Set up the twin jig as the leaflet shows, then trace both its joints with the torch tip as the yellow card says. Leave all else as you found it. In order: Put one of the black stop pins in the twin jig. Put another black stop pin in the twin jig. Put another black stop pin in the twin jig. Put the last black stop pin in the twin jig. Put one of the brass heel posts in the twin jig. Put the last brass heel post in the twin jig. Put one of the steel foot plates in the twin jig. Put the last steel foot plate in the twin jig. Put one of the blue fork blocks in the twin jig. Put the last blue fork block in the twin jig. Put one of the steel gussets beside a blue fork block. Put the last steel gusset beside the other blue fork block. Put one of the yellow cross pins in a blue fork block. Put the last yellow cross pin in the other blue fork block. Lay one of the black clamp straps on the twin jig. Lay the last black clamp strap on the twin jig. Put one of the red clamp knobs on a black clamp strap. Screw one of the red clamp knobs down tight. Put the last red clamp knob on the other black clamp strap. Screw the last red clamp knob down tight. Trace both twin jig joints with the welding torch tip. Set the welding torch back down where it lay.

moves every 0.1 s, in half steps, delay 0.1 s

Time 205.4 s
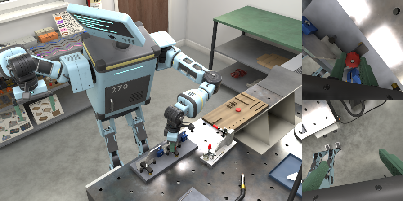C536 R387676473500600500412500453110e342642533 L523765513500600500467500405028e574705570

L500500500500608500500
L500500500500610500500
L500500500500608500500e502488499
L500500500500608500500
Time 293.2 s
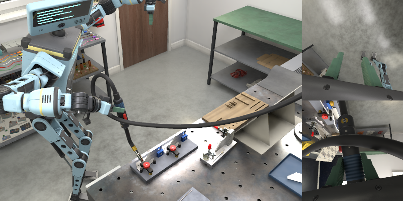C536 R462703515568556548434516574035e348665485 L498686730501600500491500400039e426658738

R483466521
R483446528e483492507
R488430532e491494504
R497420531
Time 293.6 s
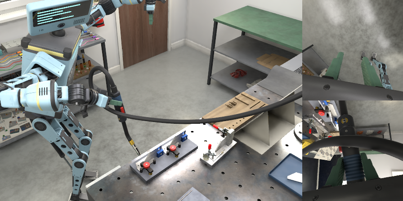C536 R459695520567556548434516574035e345663487 L498686730501600500491500400039e426658738

R504422524
R506438516
R503458512
R499476506
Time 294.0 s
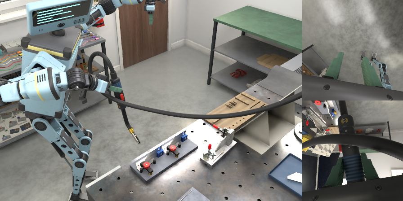C536 R460682524567556548434516574035e347660487 L498687730501600500491500400039e426658738

hold
hold
hold
hold
B504498500
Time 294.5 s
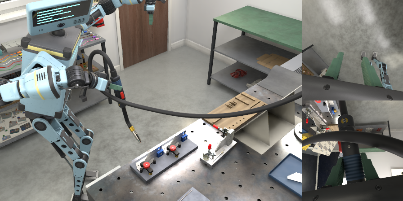C536 R461680525568556548434516574035e347660487 L498686730501600500491500400039e426658738

B511494500
B520490501
R505498497 B528485501
B535481501
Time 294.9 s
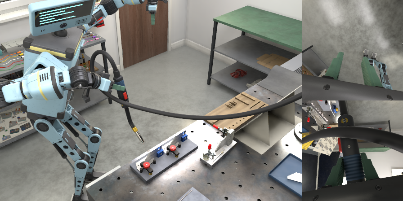C536 R466680522568556548434516573035e352660485 L503686728501600499491499400039e430658736

R502496499 B541478501
B547476501
B551473502
B555471502
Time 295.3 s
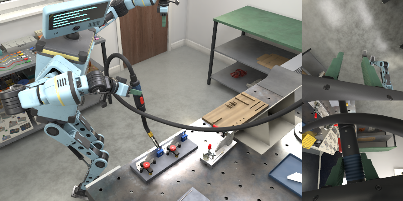C536 R485680513568556548434517573035e370660476 L522686718501600499491500400039e447658727

B558470502
B560469501
B561468502
B561468502
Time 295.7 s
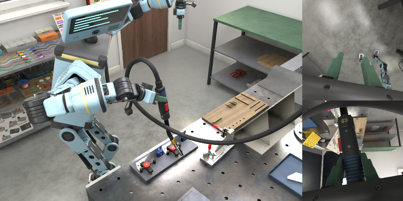C536 R512680500567556549434517573035e396660463 L548686705501600499492500400039e472658714

B559469502
B557470501
B554472501
B549474502
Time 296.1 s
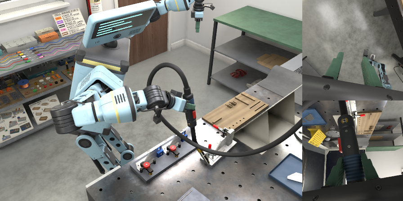C536 R539680487567556549433517572035e423660450 L574686693501600500492500400039e498658701

B544477502
B537480501
B531484501
B524488501
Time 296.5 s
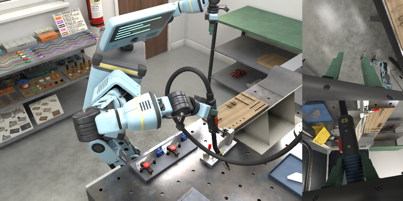C536 R559680478567556549433517572035e444660440 L592687684500600500493500400039e517658692

B516492500
B508496500
hold
hold
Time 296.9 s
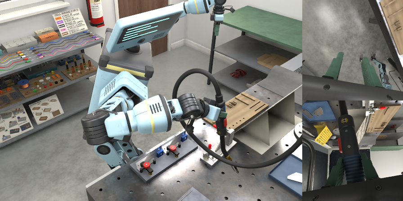C536 R565680476567556550433517572035e452660436 L598687682500600500493500400039e525658688

hold
hold
hold
hold
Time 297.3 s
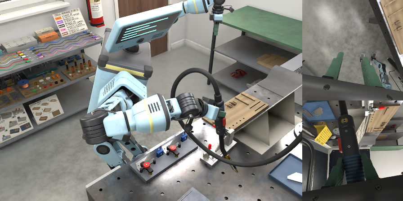C536 R564680476567556549433517572035e452660436 L597686682501600499493500400039e525658688

hold
R497496499500500500500
R497502495496496498500
R497510488488490493500
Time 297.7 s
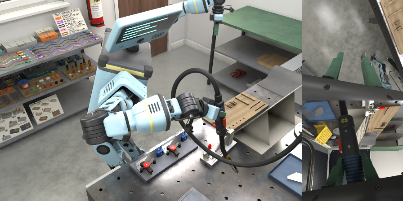C536 R564681475567556549432519571035e452660436 L597686682501600499493500400039e525658688

R496518479481484489500
R494526473474478486500
R492532470470474484500
R492534467469472482500
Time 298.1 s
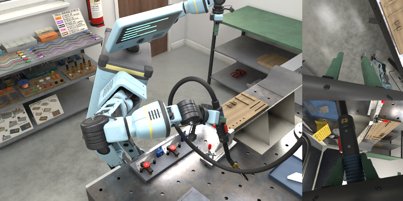C536 R564686471565558549426536556035e452664435 L597686682501600499493500400039e525658688

R494536466466470482500
R492536467466470482500
R492536467467470483500
R492536467467470483500
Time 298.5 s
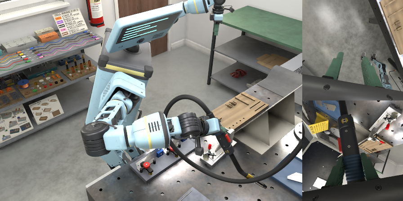C536 R563695463563560548424559526035e451670433 L597686682501600499493500400039e525658688

R492536467466470482500
R493536464466468482500
R493536464467468483500
R494538466467468483500
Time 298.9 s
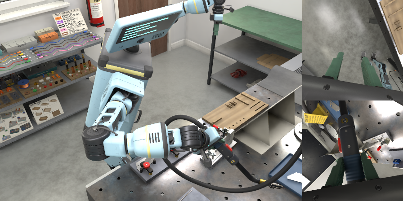C536 R562704455560564548431572491035e451674432 L597686682501600499493500400039e525658688

R492538467466468482500
R492538467466468482500
R491538465467468483500
R493538464469468482500
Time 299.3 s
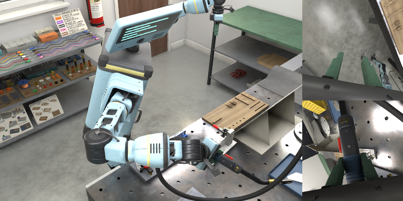C536 R561714448557567547449574456035e452677432 L597686682501600499493500400039e525658688

R493540464469468482500
R494540466467468483500
R494540466467466483500
R494540466469466482500
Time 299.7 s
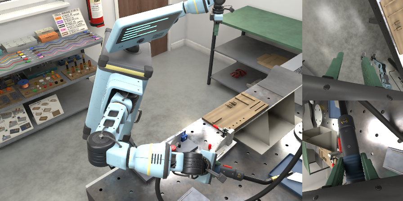C536 R560724440554570546474566429035e454679431 L597686682501600499493500400039e525658688

R493542464471466481500
R493542464469466482500
R494544466469466482500
R494544466471464481500
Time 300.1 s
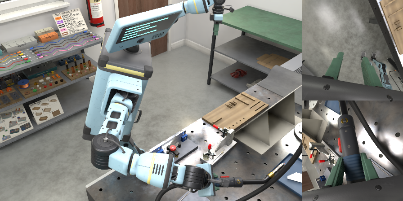C536 R558734433551574545505549413035e457682430 L597686682501600499493500400039e525658688

R494544466471464481500
R494544466471464481500
R494546466471462481500
R494544466473462482500
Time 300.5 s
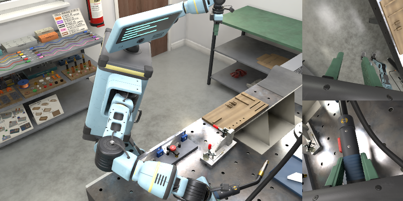C536 R557745425548577543536527411035e460684430 L597686682501600499493500400039e525658688

R496542469476466482500
R497540471477468484500
R496532476481474486500
R496526483486482490500
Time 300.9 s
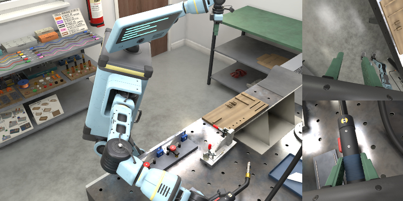C536 R556756418545579542561507421035e466687429 L597686682501600499493500400039e525658688

R498526489493492493500
R499530498
R500540500
R498546501502498499500
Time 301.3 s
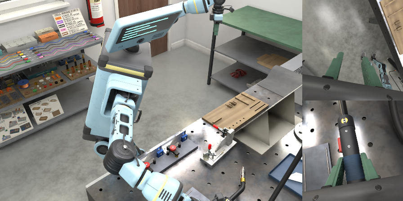C536 R556763417545580540565501424035e469689429 L597686682501600499493500400039e525658688

R498546501
R500538500
R500524500
R498512501
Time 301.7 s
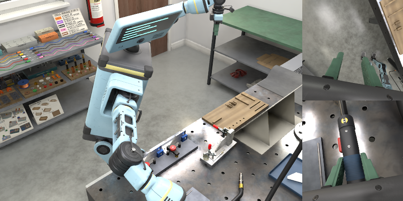C536 R556774416544580540566501425035e474691429 L597686682501600500493500400039e525658688

R498506501
R498504501
R498502501
hold
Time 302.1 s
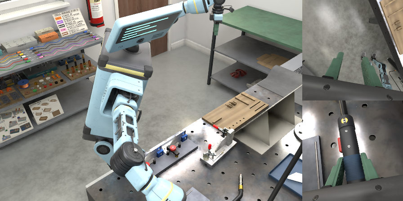C536 R556776416546579541566501425035e475692430 L597686682501600499493500400039e525658688

hold
hold
hold
R499496498503500501500
hold
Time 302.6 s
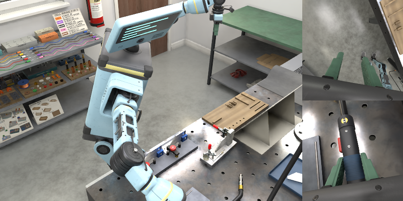C536 R556776416546579541566501425035e475692430 L597686682501600499493499400039e525658688

hold
hold
R499496498501500502500
hold
hold
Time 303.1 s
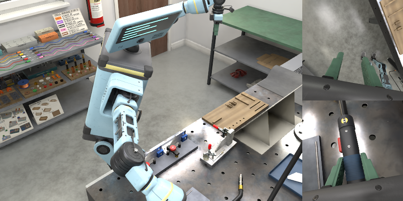C536 R556776416545579541566502425035e476692430 L597686682501600499493500400039e525658688

hold
R498500501499500498521
hold
hold
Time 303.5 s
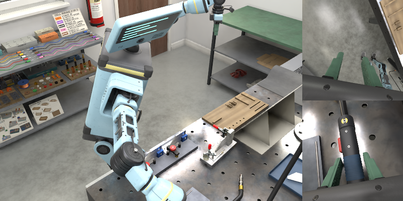C536 R555776416545579541566501425056e475692430 L597686682501600499493500400039e525658688

hold
R499498498
R494490494499500498500
R485474488
R475452481499498498500
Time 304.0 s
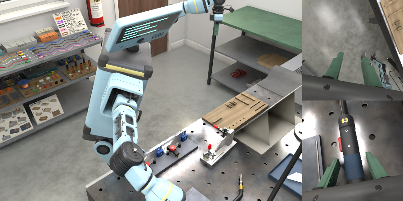C536 R555775416545579541566501425056e474692429 L597686682501600499493500400039e525658688

R469432475
R474418479500500500500
R483412485
R489414491
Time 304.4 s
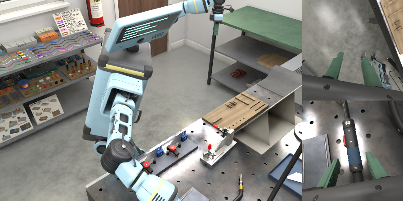C536 R549761411546579540566500425056e466687429 L597686682501600499493500400039e525658688

R494424494
R498444497
R499464498
R500482500
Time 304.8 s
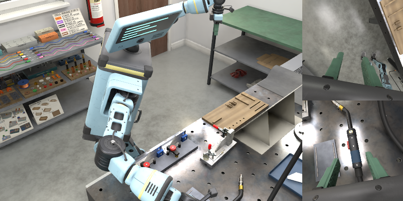C536 R548745409546579540566500425056e461684430 L597686682501600499493499400039e525658688

hold
hold
hold
hold
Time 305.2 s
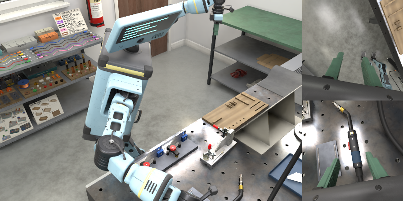C536 R548742409546579540566500425056e460684430 L597686682501600499493500400039e525658688

hold
hold
hold
hold
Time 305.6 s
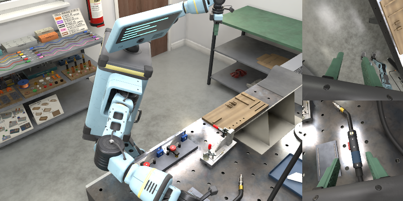C536 R548743409546579540566500425056e460684430 L597686682501600499493500400039e525658688

hold
hold
hold
hold
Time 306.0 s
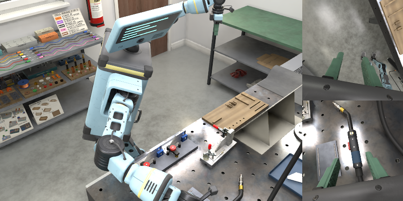C536 R548743409546579540566500425056e460684430 L597686682501600499493500400039e525658688

done
